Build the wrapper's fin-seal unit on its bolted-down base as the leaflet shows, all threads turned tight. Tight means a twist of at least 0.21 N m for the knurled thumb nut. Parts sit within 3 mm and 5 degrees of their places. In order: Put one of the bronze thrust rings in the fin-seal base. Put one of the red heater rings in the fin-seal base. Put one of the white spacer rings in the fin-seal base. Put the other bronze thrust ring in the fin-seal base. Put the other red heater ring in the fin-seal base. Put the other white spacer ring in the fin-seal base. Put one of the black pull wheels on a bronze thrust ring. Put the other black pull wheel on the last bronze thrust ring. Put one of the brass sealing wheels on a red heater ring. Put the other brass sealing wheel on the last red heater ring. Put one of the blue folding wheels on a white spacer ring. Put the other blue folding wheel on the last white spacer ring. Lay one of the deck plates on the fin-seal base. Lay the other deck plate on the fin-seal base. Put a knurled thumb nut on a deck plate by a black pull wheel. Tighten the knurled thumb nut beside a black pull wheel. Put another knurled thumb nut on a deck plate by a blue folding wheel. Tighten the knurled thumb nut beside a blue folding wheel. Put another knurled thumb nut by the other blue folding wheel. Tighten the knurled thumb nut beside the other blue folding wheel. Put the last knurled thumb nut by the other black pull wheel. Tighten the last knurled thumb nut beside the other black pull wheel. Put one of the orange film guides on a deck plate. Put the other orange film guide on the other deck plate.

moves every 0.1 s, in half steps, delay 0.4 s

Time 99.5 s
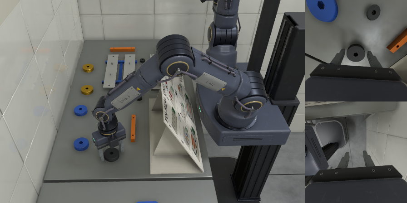C540 R584679608500600500498500600043e579570549 L463721432500600500585500552071e516605424

L502498500500500500490
hold
L502486500
L502462500
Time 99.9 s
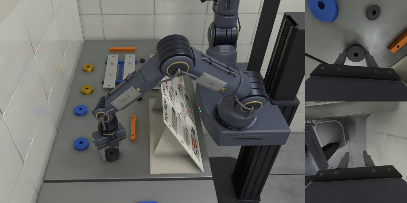C540 R584679608500600500498500600043e579570549 L463721432500600500585500552055e516605424

L502438508500496500500
L504426520500492500500
L509428542500486500500
L515436570500480498500
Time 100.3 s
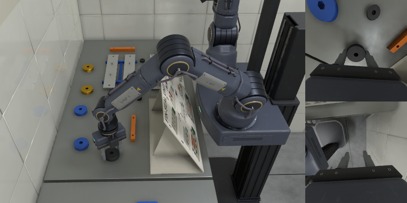C540 R584679608500600500498500600043e579570549 L463720432500600500585500552055e517605424

L518446590500478498500
L518456596500478500500
L520462600500478500500
L520464602500478500500
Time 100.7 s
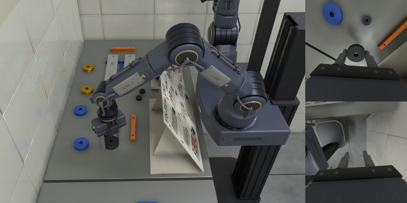C540 R584679608500600500498500600043e579570549 L464705437499600500582501557055e523597426

L520464604502476500500
L520464602502476500500
L520464604500478500500e513490562
L520466604500478500500e513492564
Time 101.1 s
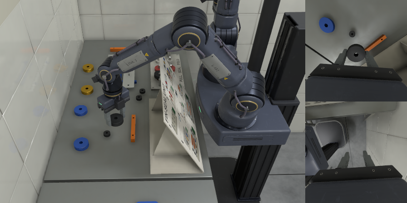C540 R584679608500600500498500600043e579570549 L467696457500600499571501570055e527591437

L520466602500478500500
L520466600500478500500
L520466600502478500500
L520466600502478500500
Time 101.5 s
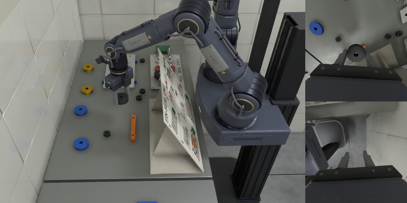C540 R584679608500600500498500600043e579570549 L471688480500600500558500581055e529588449

L522466600500476500500
L528470599500476500500
L536478597500478502500
L548486595500478502500
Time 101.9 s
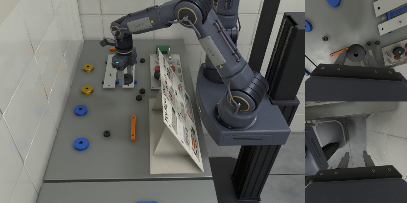C540 R584679608500600500498500600043e579570549 L475681502500600499543500590055e532588462

L562496587502478500500
L573510573502478500500
L581524558502478500500
L589534548500478500500
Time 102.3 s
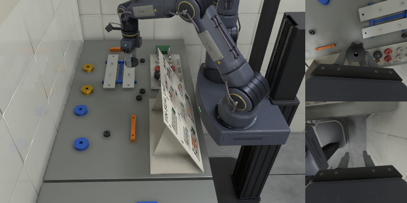C540 R584679608500600500498500600043e579570549 L480675524500600499527501596055e534590475

L593542536500478500500
L595550530500476500500
L590554524502476500500
L584558522502478500500
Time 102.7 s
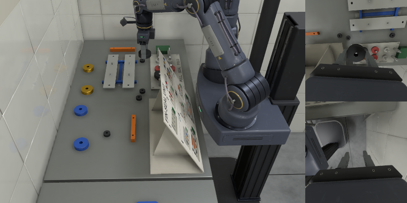C540 R584679608500600500498500600043e579570549 L495677542500600500510500599055e541590485

L570562517500480500500
L546562509500484500500
L528558505500488500500
L512550502
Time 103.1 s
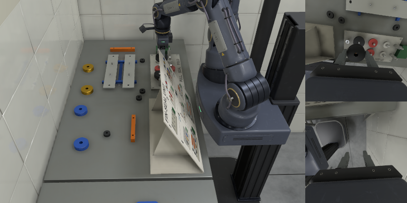C540 R584679608500600500498500600043e579570549 L514688549500600499492501600055e550590492

L502534498
hold
L500500498
hold
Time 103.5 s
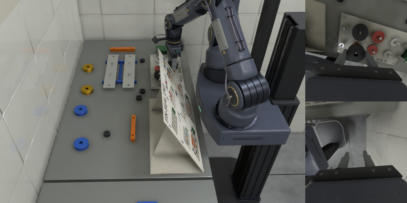C540 R585679608500600500498500600043e579570549 L525702552500600499480501598055e555594499

hold
hold
hold
L500498496
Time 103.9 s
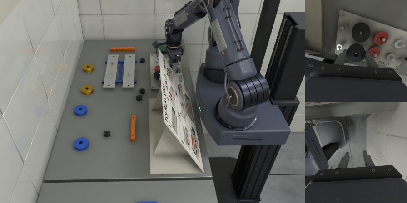C540 R584679608500600500498500600043e579570548 L525706552500600499480501598055e554596501

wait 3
L502500498
L502504498
L500508498
L500510498
L502510498
L502510498
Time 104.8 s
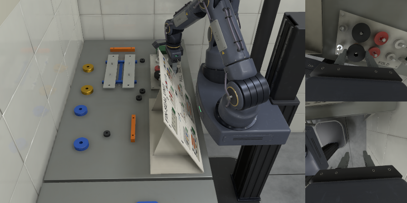C540 R585679608500600500498500600043e579570549 L525706552500600499480501598055e554596501

L502510498
L500510498
L500510498
L502508498
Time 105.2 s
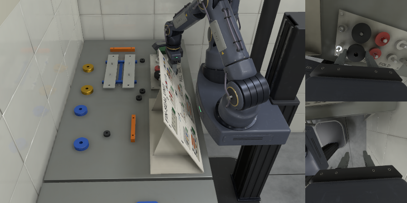C540 R584679608500600500498500600043e579570549 L525709552500600499480501598055e554597502

L502508498
L502510500
L500510500
hold
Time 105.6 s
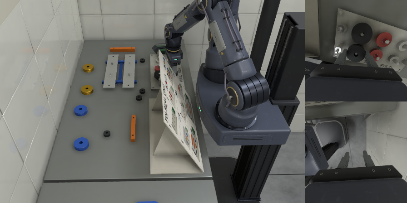C540 R585679608500600500498500600043e579570549 L525711552500600499480501598055e553598503

hold
R500498498500500500528 L500502498500500500510
L500502498500500500509
hold
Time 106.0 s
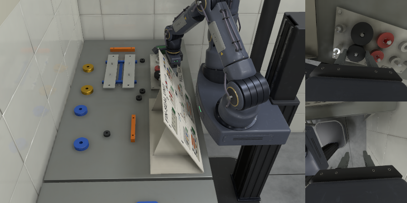C540 R585679608500600500498500600043e579570549 L525714552500600499480501598055e553599504

R502500498 L502500498
hold
hold
R496498496 L500492498
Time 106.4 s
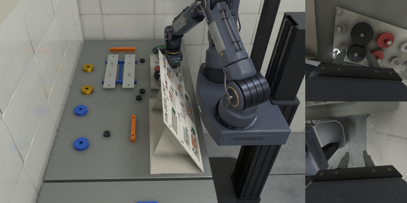C540 R584679608500600500498500600044e579570549 L525714552500600499480501598065e552600504

R478502486500498500500 L500474498
R458508477500496500500 L500452498
R439510467500494500500 L502432496
R425512461500492500500 L502420492500502500500
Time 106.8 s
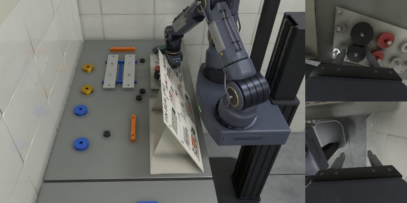C540 R584679608500600500498500600071e579570549 L525714552500600499480501598064e552600504

R413514458500492502500 L502410480
R409516456500492502500e504500500 L503410462500502500500
R407518452500492502500e500500512 L505422440500504500500
R405518452500492502500e501500528 L507438422
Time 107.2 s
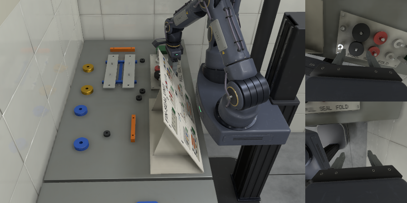C540 R576681604500600500495500600071e580570546 L525705552500600499480501598064e554595500

R403516452500490502500e497500544 L506452408500504500500
R403516452500490502500e491502560 L506464400
R405518454500492500500e486508582 L506476398498502500500
R405518454498492500500 L508482398498504498500
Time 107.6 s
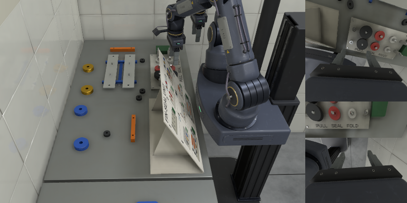C540 R554685593501600500488500599071e581570546 L526685542500600500482500598064e558584488

R405516454498490502500 L506484398
R405516454500490504500 L506484400500502500500
R405516456500494504500 L508484402500504500500
R401518454500494502500e410582616 L508482396498504500500
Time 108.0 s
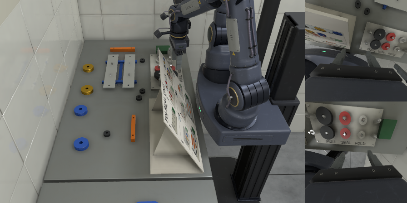C540 R533689583502600500481500598071e579570558 L527678521500600500485500599064e562575469

R405518452500492500500e395564560 L506482396
R405518450500490502500e391562538 L508482392498502500500
R407516452500490502500e396560520 L508484394500504500500
R407516454500492502500e400560506 L508484396500504500500
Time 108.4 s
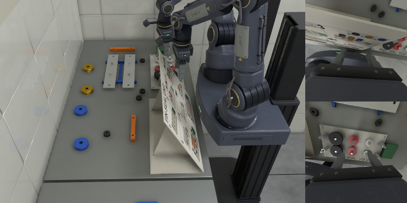C540 R513693573500600499474501597071e572584594 L529674500500600501487500599064e567571450

R407516454500492500500e404558492 L506482396498504500500
R407516454500492500500e408554482 L506482396
R405516454502490502500e411554474 L508482396498502500500
R407516454502490502500e417554466 L508482396498504500500
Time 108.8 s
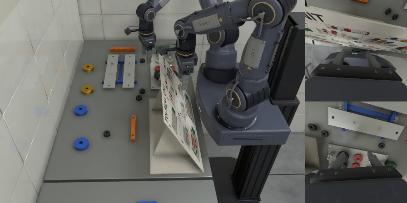C540 R492697563500600499467501595071e549598604 L530671477500600501490499599064e575571430

R407516454500490502500e423552457 L508484396498504500500
R407516456500492502500e427552451 L506484396
R407516456500492502500e431554445 L506488398498502500500e553540457
R407516456500490502500 L506496398498504500500e547538467
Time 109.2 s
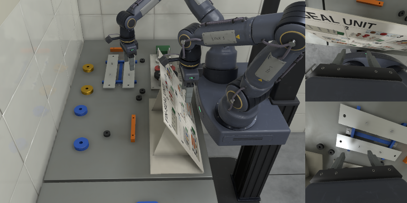C540 R473701554501600500462500593071e528611600 L531667457500600501492499600064e587578411

R407516456500490502500 L506512400e542528481
R409514458498492502500 L506528408498502500500e530516491
R421512463498494502500 L505542436498502500500e510504500
R433510471500494502500 L503550460498502500500
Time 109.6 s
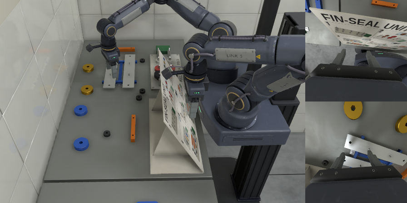C540 R450705542501600500455500589071e512623589 L533664433500600501494499600064e600587399

R446508477500494502500 L504548478498502500500
R460504483500496502500 L502540490
R478502492 L502522496
L502506500
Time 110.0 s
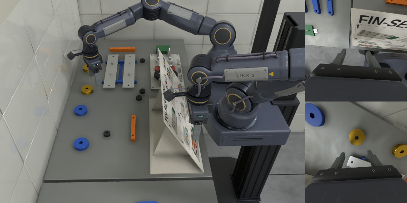C540 R432709533501600500450501587071e500635573 L534672416500600501496499600064e607592396

R500498502
hold
hold
hold
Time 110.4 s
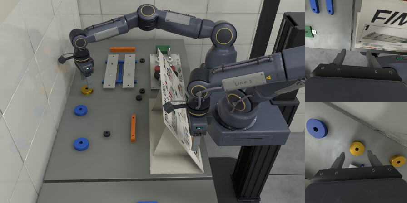C540 R425710530501600500448500585071e496641560 L534679413500600500497500600064e604589398

hold
R504496502
L502498504
hold
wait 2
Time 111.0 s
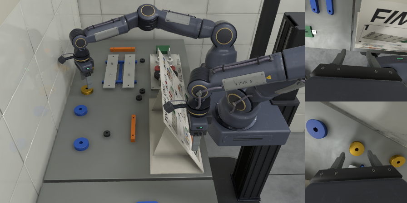C540 R424710530500600500448500585071e496641560 L534679414500600500497500600064e605589398

R498516502
R494532502
R496540500
R500538500
